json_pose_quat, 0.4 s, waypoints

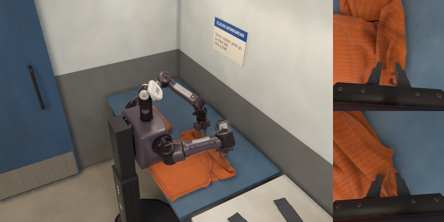R 541 -135 850, 10 1 -100, 87 -49 8, 30. L 525 100 866, 7 -9 -99, 100 -6 7, 30. Base. Camera -442 -1198 2237, 37 72 -58, 88 -47 -1
{"right": {"position": [0.541, -0.135, 0.850], "rotation": [0.021, 0.863, 0.502, 0.043], "gripper": 0.030}, "left": {"position": [0.525, 0.100, 0.866], "rotation": [0.056, 0.727, 0.685, -0.007], "gripper": 0.030}, "base": [0.000, 0.000, 0.000]}

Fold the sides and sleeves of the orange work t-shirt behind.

{"right": {"position": [0.542, -0.135, 0.826], "rotation": [0.020, 0.865, 0.499, 0.042]}, "left": {"position": [0.524, 0.101, 0.846]}}
